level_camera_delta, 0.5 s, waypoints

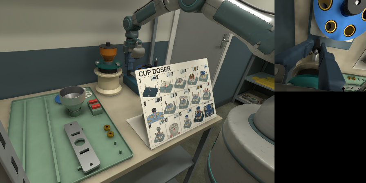R -16 358 891, 1 100 0, 46 -1 -89, 21. Base. Camera 483, 4 50 86, 100 -8 0

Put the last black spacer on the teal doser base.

R500506500500500500515 B500500500
